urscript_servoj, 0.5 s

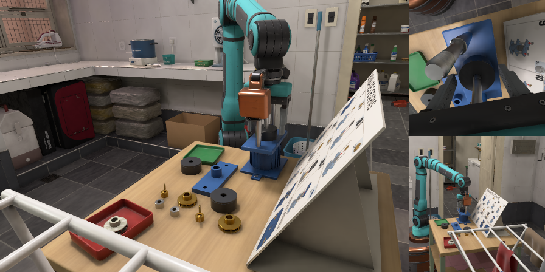R joints -13 -1 106 0 75 32, 625 134 915, 0 0 -100, 32 95 0, 74. Camera 1333 107 1170, -91 -18 -36, -18 98 -5
servoj([-0.2341, -0.0165, 1.8419, -0.0025, 1.3148, 0.5586])
rq_move(83)

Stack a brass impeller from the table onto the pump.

servoj([-0.2010, 0.0332, 1.6622, -0.0025, 1.4449, 0.5253])
rq_move(88)
